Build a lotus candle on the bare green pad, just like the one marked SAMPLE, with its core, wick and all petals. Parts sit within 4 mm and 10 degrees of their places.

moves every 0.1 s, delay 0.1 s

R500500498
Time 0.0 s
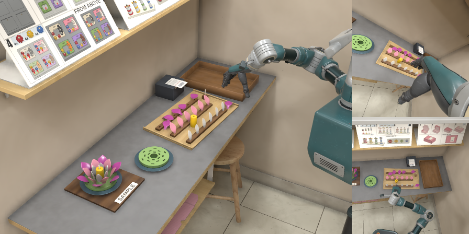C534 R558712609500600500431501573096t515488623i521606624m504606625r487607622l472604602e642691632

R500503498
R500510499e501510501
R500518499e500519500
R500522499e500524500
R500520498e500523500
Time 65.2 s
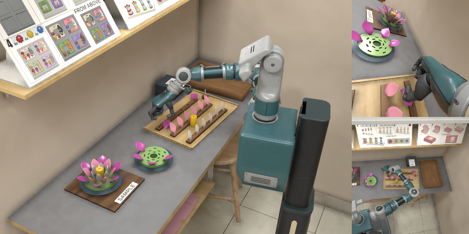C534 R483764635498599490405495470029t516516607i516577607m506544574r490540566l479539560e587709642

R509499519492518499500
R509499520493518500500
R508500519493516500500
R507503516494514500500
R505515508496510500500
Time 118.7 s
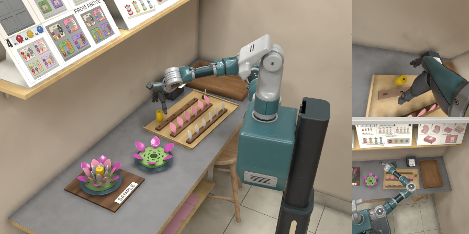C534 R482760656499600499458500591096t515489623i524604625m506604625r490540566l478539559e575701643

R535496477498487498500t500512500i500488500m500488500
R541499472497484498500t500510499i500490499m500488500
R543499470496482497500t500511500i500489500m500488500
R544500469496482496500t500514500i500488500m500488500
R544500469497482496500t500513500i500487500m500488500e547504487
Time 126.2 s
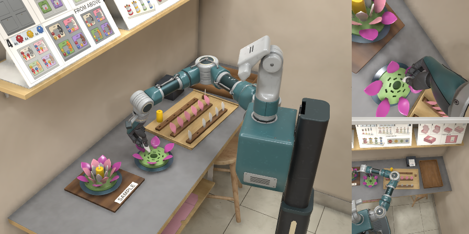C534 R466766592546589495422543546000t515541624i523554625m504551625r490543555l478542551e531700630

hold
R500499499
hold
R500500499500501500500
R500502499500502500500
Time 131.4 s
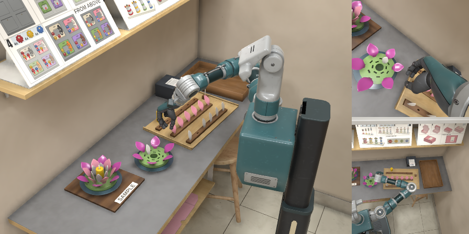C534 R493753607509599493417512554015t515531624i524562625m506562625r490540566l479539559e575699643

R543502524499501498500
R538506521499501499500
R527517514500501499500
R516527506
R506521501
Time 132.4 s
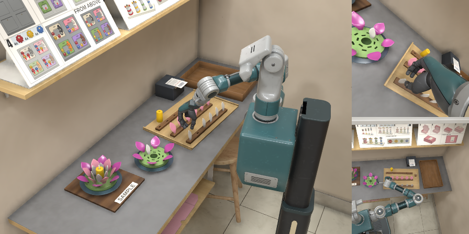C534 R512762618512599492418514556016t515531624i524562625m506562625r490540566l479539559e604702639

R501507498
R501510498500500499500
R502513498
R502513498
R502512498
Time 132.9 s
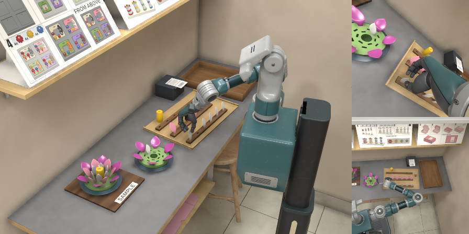C534 R513767618513599492418515556016t515531624i524562625m506562625r490540566l479539559e603702639

R502509498
R501507498
hold
hold
hold
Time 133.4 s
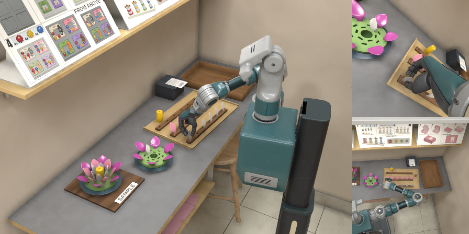C534 R513771617512599492418515556016t515531624i524562625m506562625r490540566l479539559e603702640

Rt500505500i500496500m500495500
hold
Rt500505500m500495500
Rt500504500i500496500m500495500
Rt500504500i500496500m500495500
Rt500504500i500496500m500495500
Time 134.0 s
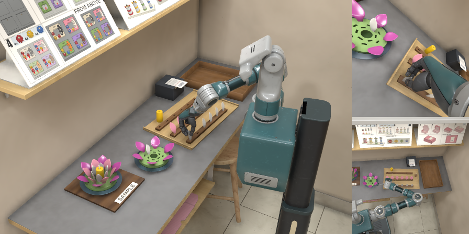C534 R513771617512599492418515556004t515537624i524557625m506555625r490540566l479539559e603702640

Rt500501500i500496500m500496500
Rt500499500i500496500m500500499
Rt501508497i499498499m500497498r500500499
R501500499t502517494i498496498m499494497r500500497l500500498
Rt503524490i498493496m499490495
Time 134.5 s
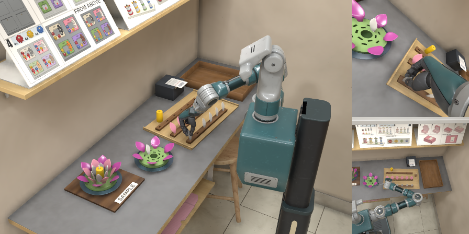C534 R513770617512599492418515556000t515539624i524553625m506553625r490540566l479539559e603702640

Rt502521492r500500497l501500497
R500498499i498491496r500500497
R500496499t502519492m499489494l501501497
R500492499r500500497
R501488499r500500497l500500498
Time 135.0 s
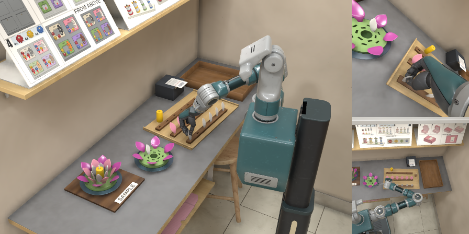C534 R513770617513599492418515556000t515541624i523553625m506553625r490540561l479540555e603702639

R501486498l500500498
R501484498r499501497l500500498
R500487498499500500500
R501493499
Rr500501499l500501499
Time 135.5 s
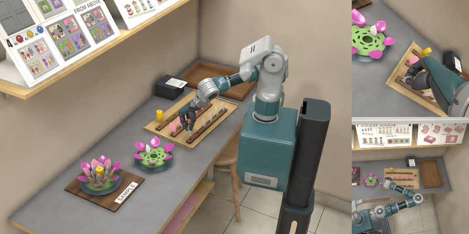C534 R513763617512599491418515556000t515541624i523553625m506552625r490541557l479540552e604701639

hold
hold
R497485497501502499500r500502499l500501499
R493472495501505498500
R486475491500510497500
R481489489500513496500
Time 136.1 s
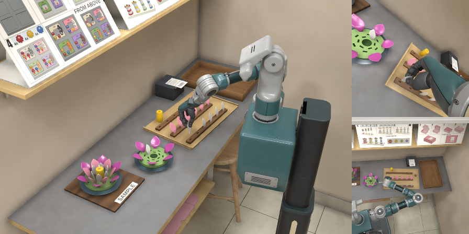C534 R512758617513599491420516558000t515541624i523553625m506552625r490543556l478541551e602701640

R477498487500516494500
R476499487499517494500
R476499487498517494500
R477500487498517494500
R476500487499517494500
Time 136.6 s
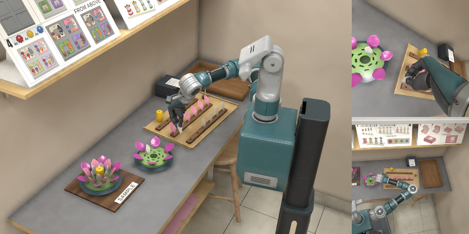C534 R501755611519597485441524577000t515541624i523553625m506552625r490543556l478542551e577701643

R476500486499517495500
R476500486498517495500
R477500487497517495500
R477500487497518495500
R477500487497518495500t501519492
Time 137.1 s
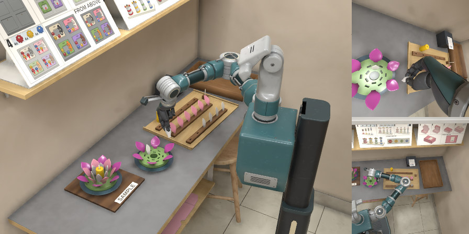C534 R488755605523594475470531590000t515541624i523553625m506552625r490543556l478542551e554701640

R477500487496517496500
R478501488496516496500
R482511490497513497500
R487522492498510498500
R493527495498506499500e491493496
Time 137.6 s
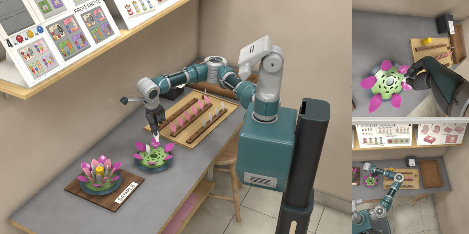C534 R476756599521591463500538593000t515541624i523553625m506552625r490543556l478542551e539703634

R497524497
R500513499
hold
hold
hold
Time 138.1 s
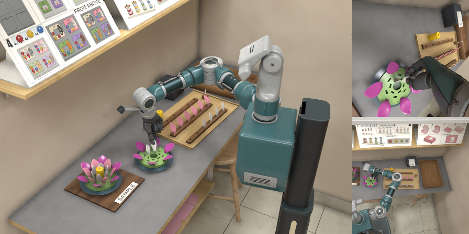C534 R474766597520590460505539592000t515541624i523553625m506552625r490543556l478542551e536702633

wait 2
R501501499500501501500
R501503500500502501500
R501504500500502501500
R500503499
R500502499
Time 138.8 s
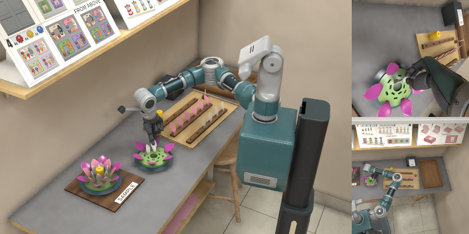C534 R474767598518590460506540592000t515541624i523553625m506552625r490543556l478542551e537703633

R500501500t500518492
R499501500
R499500500501500500500
R500499497506501503500
R502498494512502507500
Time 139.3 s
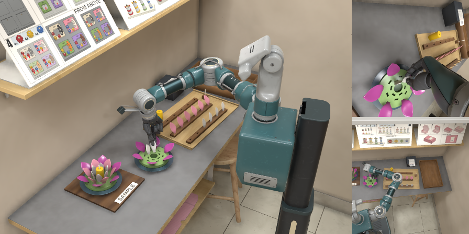C534 R474768598517590461506539592000t514541624i523553625m506552625r490543556l478542551e536703633

R504497491515502509500
R505498491516502509500
R505499491516501509500
R505500491514501508500
R504500493509500505500
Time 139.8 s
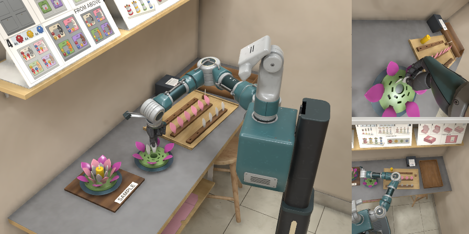C534 R475768595502599486505514599000t514541624i523553625m506552625r490543556l478542551e534702631

R503501496
hold
hold
hold
R500501499
R500502499
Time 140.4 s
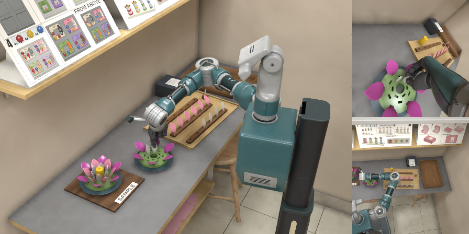C534 R476768595499600492504509600000t514541624i523553625m506552625r490543556l478542551e532702630

R501503498
R501502498t500514495i499494498m499492496
Rt500505499i500498500m500497499
Rt500499500i500501500m500501500
Rt500499500i500501500
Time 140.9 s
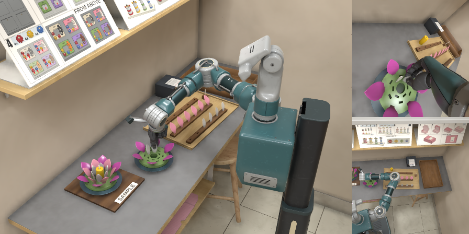C534 R476769595499600492504509600000t514540624i524554625m506552625r490543556l478542551e532703630

Rt500498499i500502499m500502499
Rt500498500i500503500m500502500
Rt500498500m500503500
Rm500503500
R501497500t500498500m500503500r500499502l500499501
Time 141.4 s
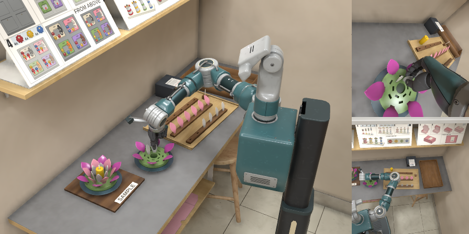C534 R476769595499600491504509600004t515537624i524557625m506555625r490543556l478542551e532703630

R504483504500498500500i500501500r500498506l501498505e508489506
R509468510500496500500r500498504l500499504e517482510
R517460518500491500500i500501500r500498507l501499506e532478517
R524464524500487500500
R531476528499484500500r500499505l501499504
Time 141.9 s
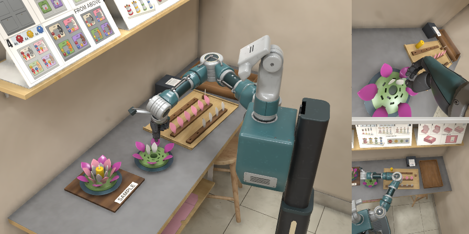C534 R479759599500600491498509600008t514535624i524558625m506558625r490541561l478540555e539697634

R535490529499481500500t501497500i500503500m500503500l500500502
R536498530500480500500
R536500530500480499500t500496500i500503500m500503500
R536500530500480499500e575507505
R536499530499480500500
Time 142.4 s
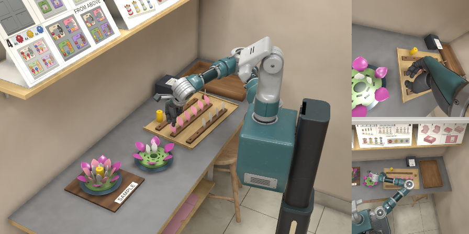C534 R497753614503599490466511593014t515533624i524561625m506561625r490540566l479539559e572697643

R537499530499480500500
R537500530500480499500
R537500530500479499500
R536500530500480499500
R534500528500481499500
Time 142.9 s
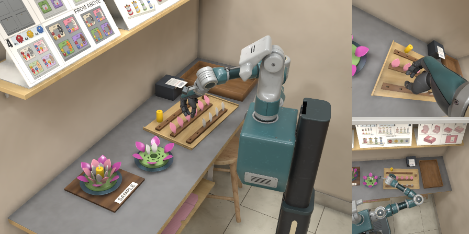C534 R516753630508599490435513575016t515531624i524562625m506562625r490540566l479539559e609703637

R530504525500483499500
R522517517500488500500e528506482
R514528508500494500500e515504489
R506522502501497500500e506502495
Re502501498
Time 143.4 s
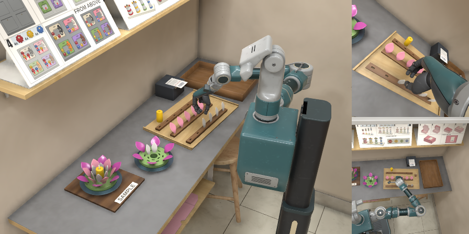C534 R529759641511599491419514557016t515531624i524562625m506562625r490540566l479539559e627706627

R500500499500500500500
hold
hold
R500503498
R500507498
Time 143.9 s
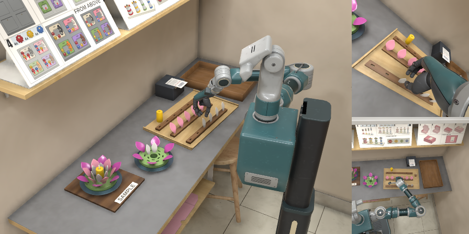C534 R530762641511599491418514556016t515531624i524562625m506562625r490540566l479539559e627706627

R501511498
R501513498500500499500
R501513498
R501512498
R501510498
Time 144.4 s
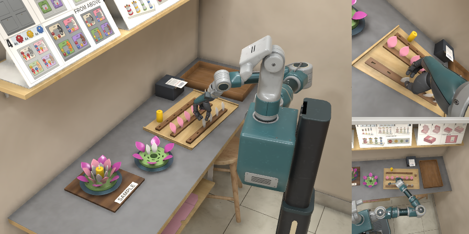C534 R530767641512599491418515556016t515531624i524562625m506562625r490540566l479539559e627706628

R501507498
hold
hold
hold
Rt500504500i500496500m500496500
hold
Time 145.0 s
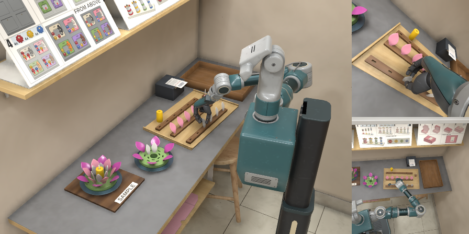C534 R530770640512599491418515556016t515531624i524562625m506562625r490540566l479539559e627705628

Ri500496500m500496500
Rt500503500i500495500m500496500
Rt500503500m500496500
Rt500503500i500495500m500496500
Rt500503500i500495500m500495500
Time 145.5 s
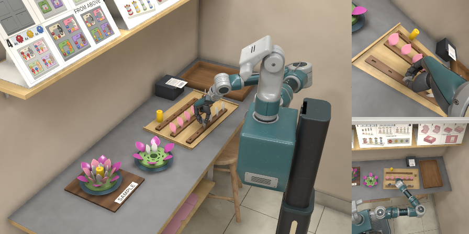C534 R530770640512599491418515556004t515536624i524555625m506556625r490540566l479539559e627705628

R500500499t500503500
R500499499t501500500i500499500m500500499
R500496499t501508497i499497498m500498498r500501499l500500499
R500493499t502516493i498493496m499494496r500500497l500500497
R500489499t502521492i497491496m499491496l501500497
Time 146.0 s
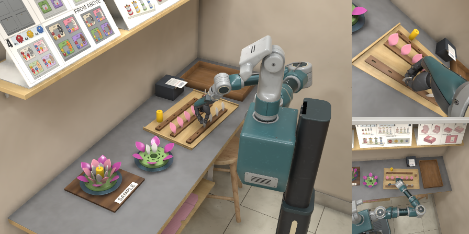C534 R530770640512599491418515556000t515538624i524552626m506553625r490540566l479539559e627705628

R500486499t502518493r500500497
R500484499r500500497l501501498e503503498
R500487499i498490496r500500497l500500498e503506498
R500493498r500500497l500500498e502502499
Rr500500497l500500498e500500500
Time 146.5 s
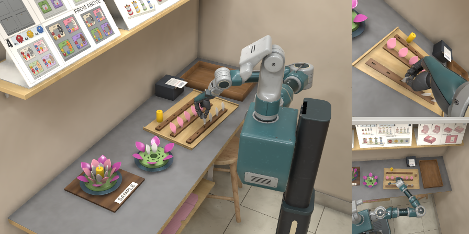C534 R530763641512599491418515556000t515540623i523552625m505552625r490540561l479540555e628706627

R500499499
Rr500501498l500501498
hold
R497492496500499500500
R492477492500496499500r499501499l500501499
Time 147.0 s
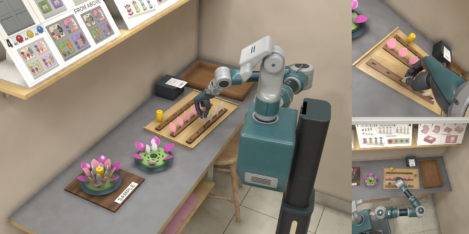C534 R530763640512599491418515556000t515540623i524552625m505552625r491541558l479541552e628706627

R483473483501492498500
R473484473501487496500
R464495465501483495500r500501499
R460500463501481494500
R460500461502481494500
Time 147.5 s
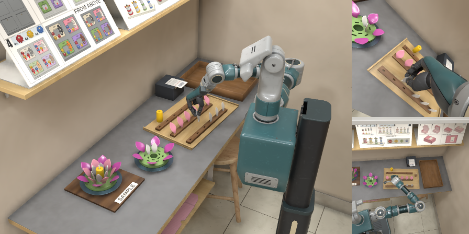C534 R520755631518598495411519541000t515540623i524552625m505552625r490541557l478542551e615704634

R461500461502481495500
R461499460503481496500e440490512
R461500461503481496500
R461500460503480496500
R462500460503481495500e438487498
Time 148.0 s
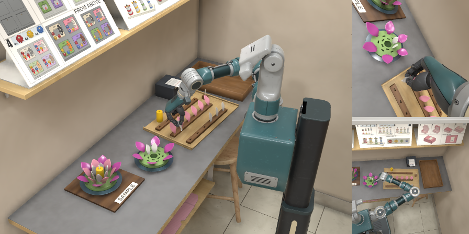C534 R499755612527596507404527510000t515540623i524552625m505552625r490542556l478542551e584699643

R462499460504481496500
R462498461505481497500
R463500461504481497500
R463500461504481497500
R466506464504482498500
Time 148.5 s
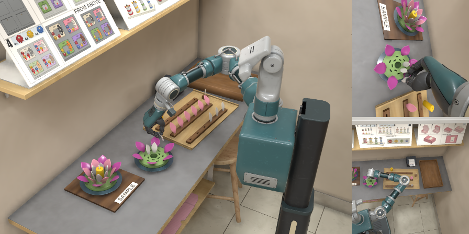C534 R479755593530592524409535479000t515540623i524552625m505552625r490542556l478542551e551693639

R473516470504486499500
R482524480503490499500e472507485
R491526490e485509492
R498521496e496507498
R501512499e501506501
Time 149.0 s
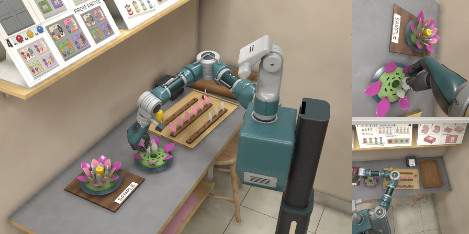C534 R466763581526590536417540461000t515540623i524552625m505552625r490542556l478542551e532695630

hold
hold
Rt501517493i497489495m500492495r500501499
R501500498500500501500
R501502498
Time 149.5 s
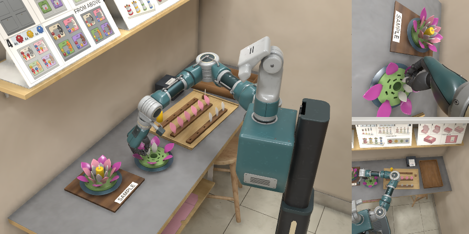C534 R466766581526590535416539462000t515540623i524552625m506552625r490542556l478542551e532697630

R501503498500501501500
R500504499500501501500
R500503498
hold
R500500497
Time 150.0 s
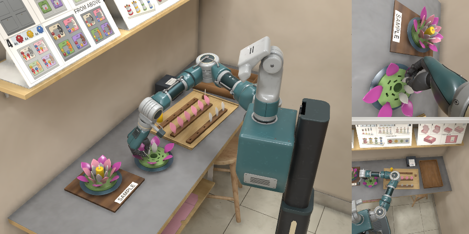C534 R466768581525590535416538462000t515540623i524551625m506552624r490543556l478542551e532698630

R500500496
R502500497497500502500
R504499501491501506500
R505498505486502508500
R505498507485502509500
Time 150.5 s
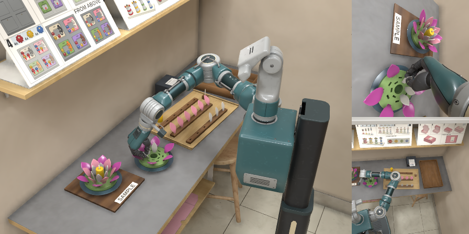C534 R466768580522593530414533461000t515540623i524551625m506552624r490543556l478542551e535699632

R505498507485502509500
R505499507485501509500
R504500506488501507500
R503501503
R501501500
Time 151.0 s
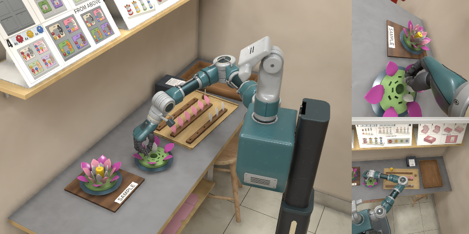C534 R468768583508600504410509458000t515540623i524551625m506552624r490543556l478542551e552704639

hold
hold
hold
hold
hold
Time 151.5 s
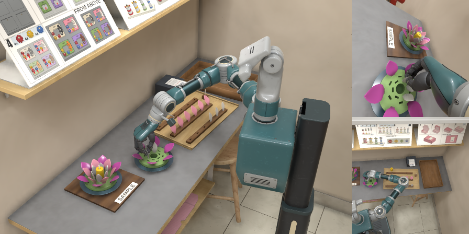C534 R468768583507600503410508458000t515540623i524551625m506552624r490543556l478542551e553704640

R501501499
R501502499500499500500
R501503499
Rt502513495i497492497m499494497
R501501498t501504499i499497499m500498499
Rt500499500i500501500m500501500
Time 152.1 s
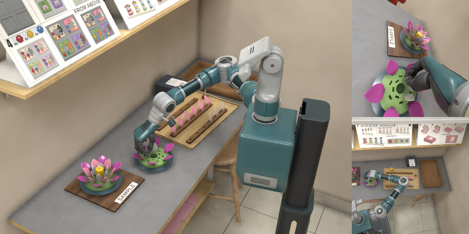C534 R468769584507600503410508457000t515540623i524551625m506552624r490543556l478542551e553705640

Rt500499500
Rt500498500i500502500m500502500
Rt500498500i500502500m500502500
R500500499i500502500m500502500
Ri500503500m500503500r500500501l500500501
